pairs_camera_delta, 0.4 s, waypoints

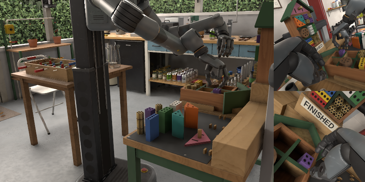R 346 -35 1129, 7 96 28, 83 11 -55, 36, tips 17 21 124, 26 73 125, 6 73 125, -13 40 67. L 447 -197 1369, -24 95 -19, -18 15 97, 10, tips 17 -34 123, 25 -60 124, 6 -60 125, -14 -60 121. Base. Camera 441, -3 -96 -29

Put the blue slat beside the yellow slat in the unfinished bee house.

R: position x=-112 y=+27 z=-90 rotation rx=+0.3 ry=+0.9 rz=+0.5 grip=-1 thumb thumb_x=+0 thumb_y=+0 thumb_z=+0 index index_x=+0 index_y=+0 index_z=+0 middle middle_x=+0 middle_y=+0 middle_z=+0 ring ring_x=+0 ring_y=+0 ring_z=+0 | L: position x=-1 y=+0 z=-1 rotation rx=+0.0 ry=+0.0 rz=-0.1 grip=-1 thumb thumb_x=+0 thumb_y=+0 thumb_z=+0 index index_x=+0 index_y=+0 index_z=+1 middle middle_x=+0 middle_y=-1 middle_z=+0 ring ring_x=+0 ring_y=+0 ring_z=+0 | base forward=+0 left=+0 turn_left=+0.0
